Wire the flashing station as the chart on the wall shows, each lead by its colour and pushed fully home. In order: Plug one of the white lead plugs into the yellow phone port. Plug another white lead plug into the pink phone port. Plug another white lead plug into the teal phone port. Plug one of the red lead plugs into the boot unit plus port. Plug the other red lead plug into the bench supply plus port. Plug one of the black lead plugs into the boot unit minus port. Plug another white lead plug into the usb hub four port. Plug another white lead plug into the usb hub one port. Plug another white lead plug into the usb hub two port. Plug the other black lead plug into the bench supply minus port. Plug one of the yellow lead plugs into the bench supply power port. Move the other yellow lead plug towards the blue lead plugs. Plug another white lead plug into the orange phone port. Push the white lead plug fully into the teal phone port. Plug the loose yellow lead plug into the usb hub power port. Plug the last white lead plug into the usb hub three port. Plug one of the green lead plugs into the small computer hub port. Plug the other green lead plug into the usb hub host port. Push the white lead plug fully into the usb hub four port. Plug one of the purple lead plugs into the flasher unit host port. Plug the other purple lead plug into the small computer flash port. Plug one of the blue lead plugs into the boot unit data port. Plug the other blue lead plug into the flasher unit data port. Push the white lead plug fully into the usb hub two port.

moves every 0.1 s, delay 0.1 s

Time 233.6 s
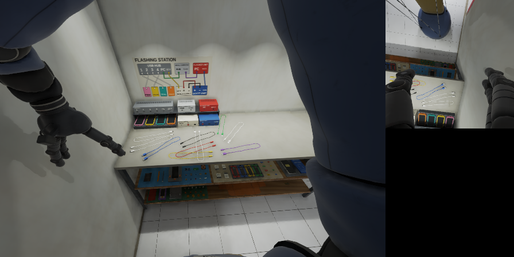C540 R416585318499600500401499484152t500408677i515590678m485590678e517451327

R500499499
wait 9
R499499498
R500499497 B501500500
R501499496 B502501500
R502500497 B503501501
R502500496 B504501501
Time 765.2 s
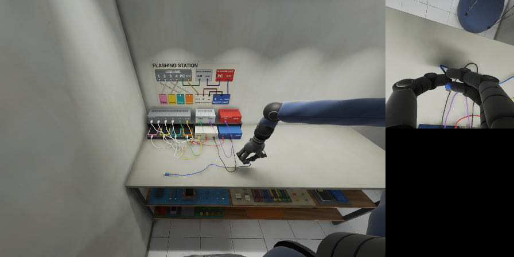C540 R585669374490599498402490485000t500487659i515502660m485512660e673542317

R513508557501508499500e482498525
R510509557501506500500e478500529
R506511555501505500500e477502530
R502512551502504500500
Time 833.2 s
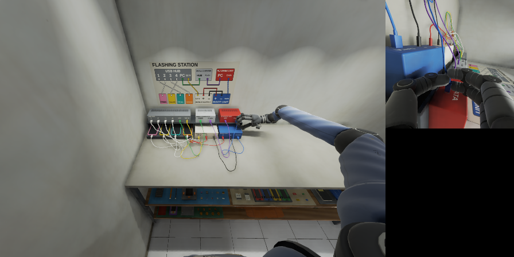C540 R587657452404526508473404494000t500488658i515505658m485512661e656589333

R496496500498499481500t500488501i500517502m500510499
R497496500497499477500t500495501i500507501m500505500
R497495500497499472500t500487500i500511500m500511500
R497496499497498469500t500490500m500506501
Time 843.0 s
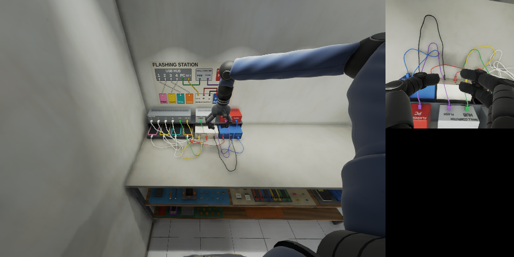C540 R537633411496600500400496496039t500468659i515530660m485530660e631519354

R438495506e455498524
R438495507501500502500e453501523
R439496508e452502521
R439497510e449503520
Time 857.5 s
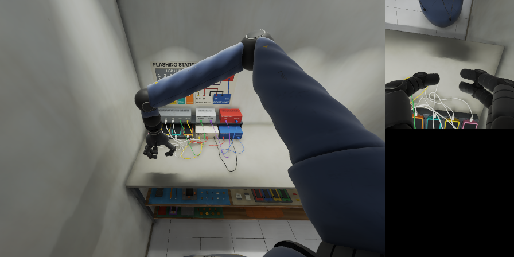C540 R456648365500600500400500493040t500468659i515530661m485530660e554519377

hold
hold
hold
hold
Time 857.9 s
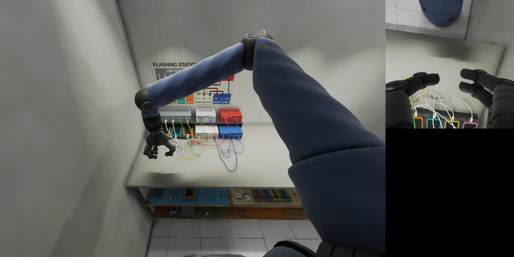C540 R456648365500600500400500493040t500468659i515530661m485530660e554519377

done
